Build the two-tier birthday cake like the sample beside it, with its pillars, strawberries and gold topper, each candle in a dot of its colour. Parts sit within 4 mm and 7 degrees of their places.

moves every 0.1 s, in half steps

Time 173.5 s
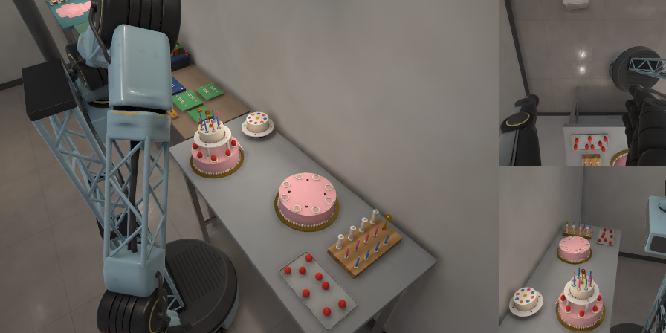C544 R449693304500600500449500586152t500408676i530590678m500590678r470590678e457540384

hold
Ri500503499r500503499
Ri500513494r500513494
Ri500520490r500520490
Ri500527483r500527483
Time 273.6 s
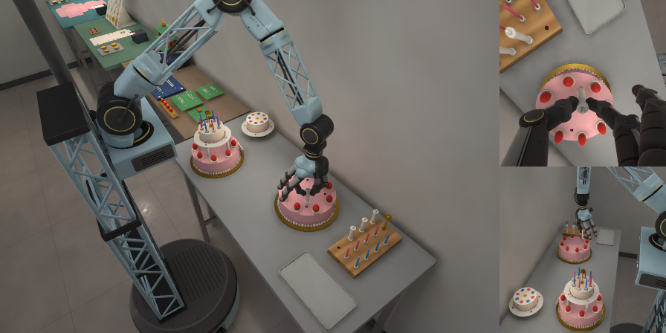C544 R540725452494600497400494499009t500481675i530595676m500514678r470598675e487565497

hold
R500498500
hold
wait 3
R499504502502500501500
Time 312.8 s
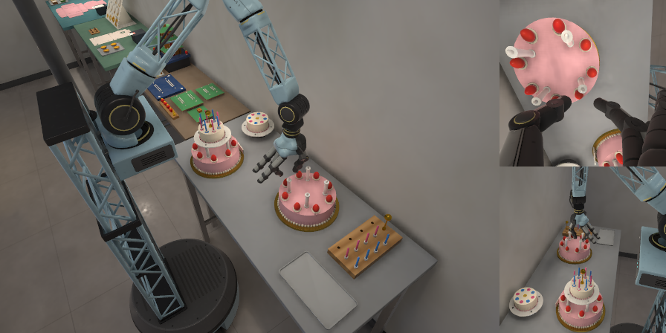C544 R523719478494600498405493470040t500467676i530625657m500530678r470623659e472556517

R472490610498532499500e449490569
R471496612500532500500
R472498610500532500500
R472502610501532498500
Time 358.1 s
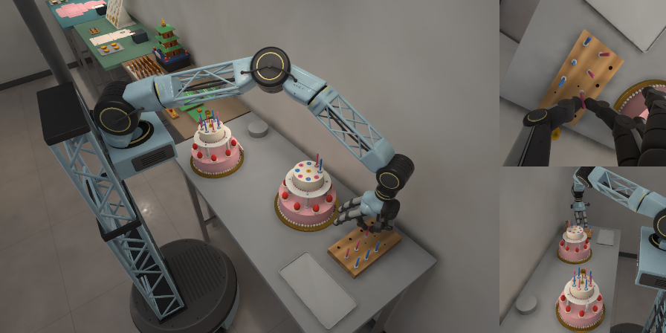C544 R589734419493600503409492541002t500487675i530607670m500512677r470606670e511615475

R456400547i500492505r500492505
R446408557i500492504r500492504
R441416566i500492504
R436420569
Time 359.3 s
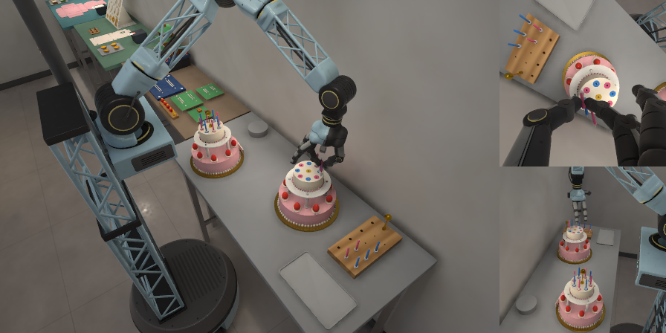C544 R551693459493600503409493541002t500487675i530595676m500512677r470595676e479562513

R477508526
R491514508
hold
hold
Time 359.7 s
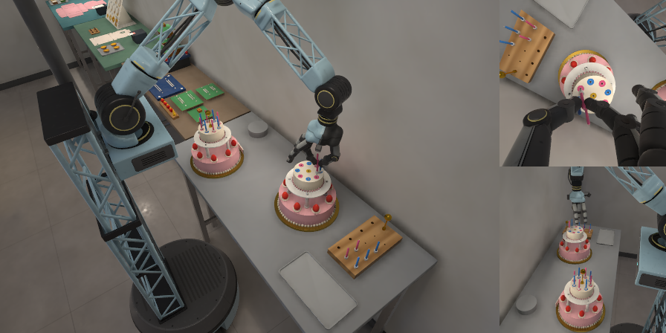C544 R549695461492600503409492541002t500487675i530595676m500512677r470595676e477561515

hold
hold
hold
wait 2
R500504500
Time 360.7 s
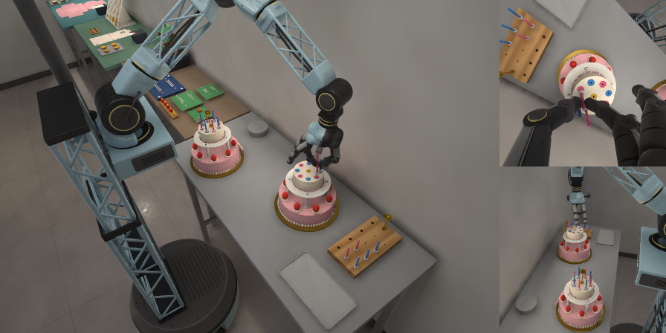C544 R549697460492600504409491541002t500487675i530595676m500512677r470595676e479562514

R500510500
R500510500
R500510500
R500510500
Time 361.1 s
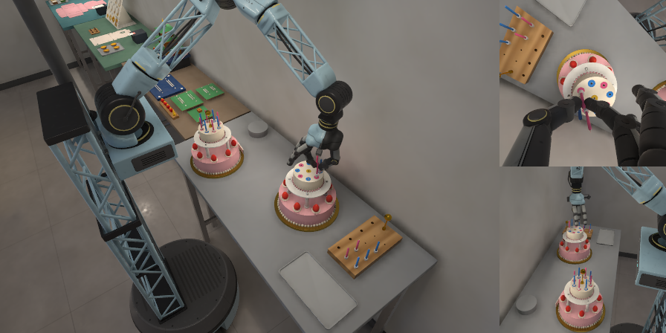C544 R549699460491600505409490541002t500487675i530595676m500512677r470595676e480564514

R500510500
R499510502
R500510500
R500508500
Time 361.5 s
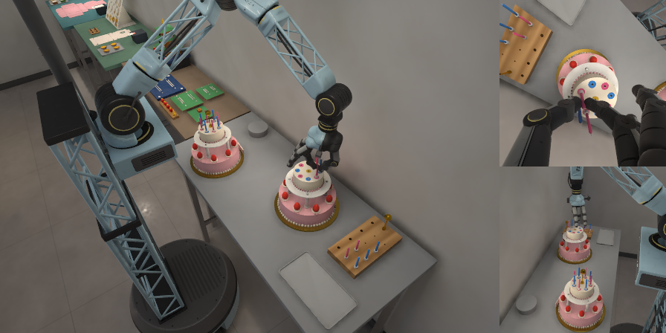C544 R549701460491600504409490541002t500487675i530595676m500512677r470595676e480565514

hold
hold
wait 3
Rt500504499m500494498
Rt500499500m500499500
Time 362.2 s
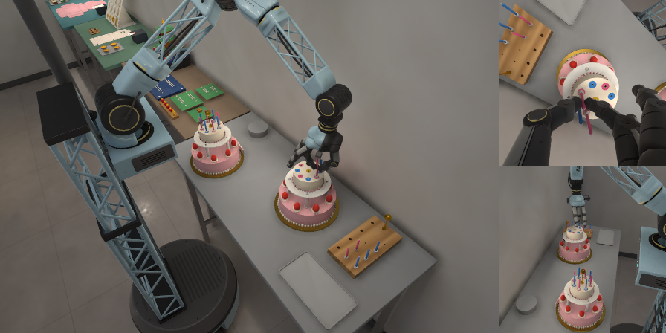C544 R549702460491600505409490541002t500487675i530595676m500512677r470595676e481565514

Rm500501500
hold
Rt500499500m500501500
hold
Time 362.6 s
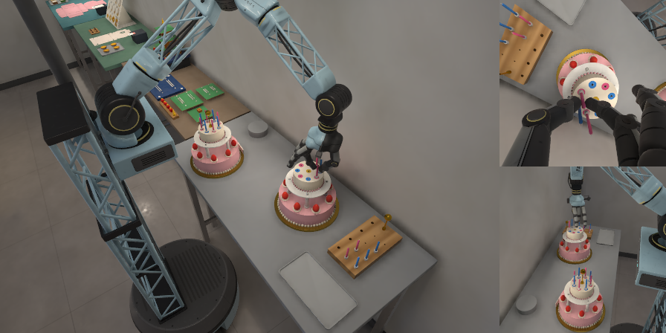C544 R549702461491600505409490541006t500485675i530595676m500514678r470595676e481565514

Rt500494500i500502499m500505500r500502499
Rt500493500i500515492m500506500r500515492
Ri500520489r500520489
Ri500520488r500520488
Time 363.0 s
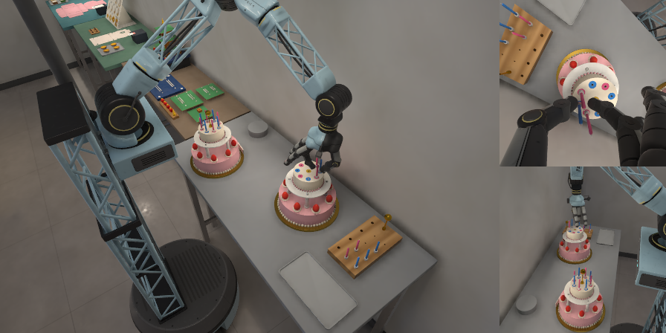C544 R549702460491600505409490541017t500479675i530611668m500519678r470611668e481565514

Ri500515489r500514490
Ri500510492r500510492
R500490500
R500474500i500505496r500504497
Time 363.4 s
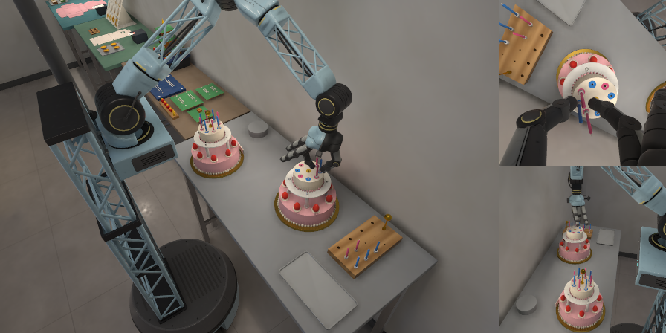C544 R549701461491600505409490541019t500478675i530623659m500520678r470623658e480565514

R502458491r500502498
R504452478
R514470450i500502498r500501499
R524504420r500504496
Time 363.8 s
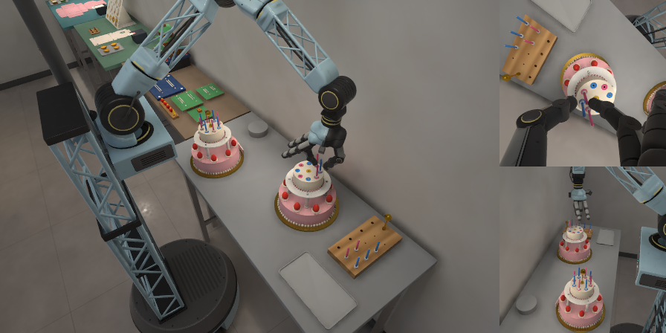C544 R551693454492600504409491541019t500478675i530623658m500520678r470622660e479562512

R534536402
R542552398
R545558403498500499500
R549562409r500503498
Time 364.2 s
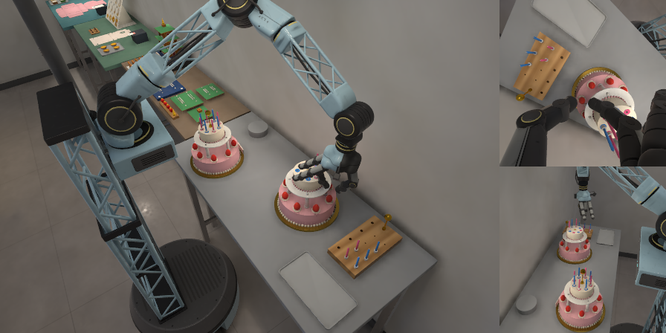C544 R559704434491599504409490541019t500478675i530623659m500520678r470622659e491573499

R554568415e555570429
R557572420500500497500
R562572424
R563576430
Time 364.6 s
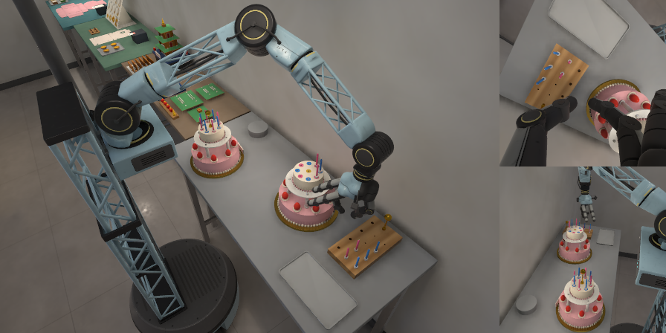C544 R571718418491599504409490541019t500478675i530623659m500520678r470624657e502589485

R560574440
R550568453
R535554471
R517538488498500496500
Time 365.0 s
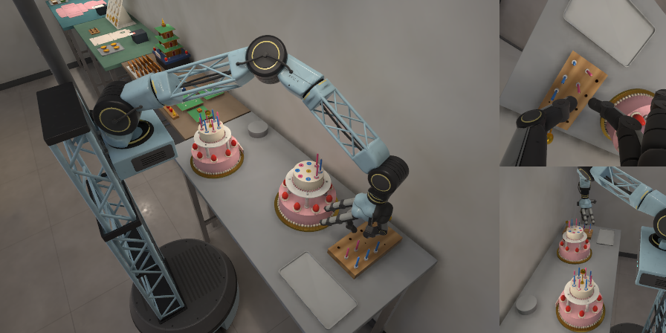C544 R580731410491600504409490541019t500478675i530623659m500520678r470625657e509606474

R507522498
hold
hold
hold
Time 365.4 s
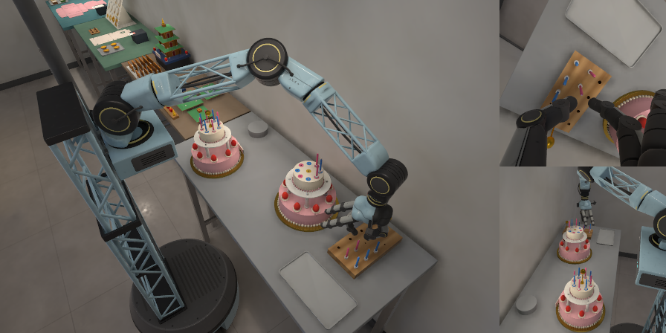C544 R580732409492600503409492541019t500478675i530623659m500520678r470625657e509607473

hold
hold
R500512500
R502526501
R502544501
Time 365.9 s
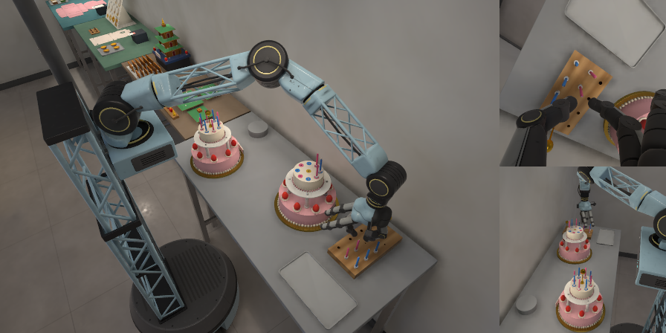C544 R580736410492600503409491541019t500478675i530623659m500520678r470625657e510609473

R503548500
R500546500
R500536500
R499524502
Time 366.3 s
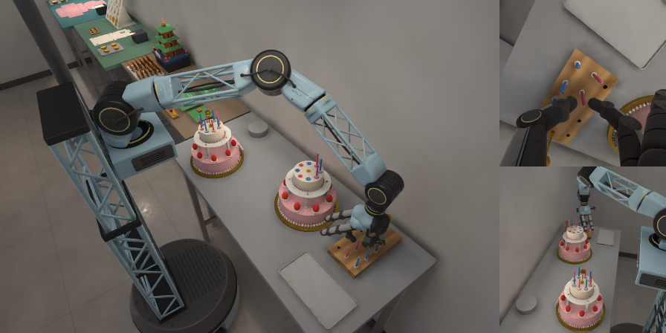C544 R581744409492600503409491541019t500478675i530623659m500520678r470625657e511615472

R499516502
hold
hold
R500498500
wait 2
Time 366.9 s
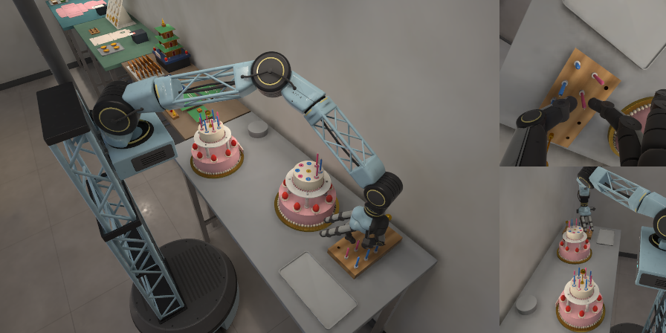C544 R581746409492600503409492541019t500478675i530623659m500520678r470625657e511617472

Rt500502500i500502498m500497500
Rt500504500m500496500
hold
Rt500504500m500496500
Rt500504500m500496500
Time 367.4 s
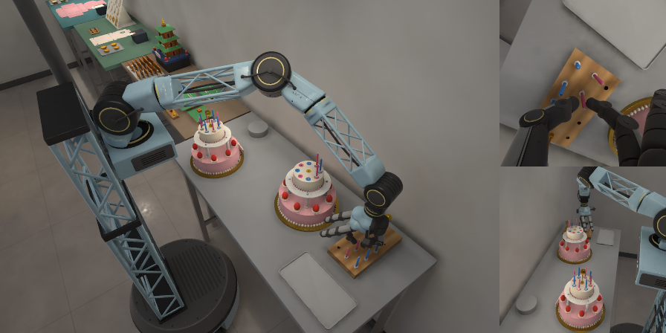C544 R581746409492600503409492541010t500482675i530622659m500515678r470625657e511617472

Rt500504500m500496500
Rt500504500m500496500
Rt500504500m500496500
Rt500501500m500498499
